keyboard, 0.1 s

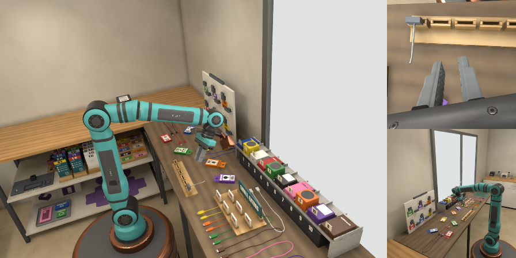R -61 828 1188, -43 86 -28, -55 0 84, 20. Camera 1759, -5 48 88, 99 11 0

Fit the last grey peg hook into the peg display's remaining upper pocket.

> a2 f7 s19 e2
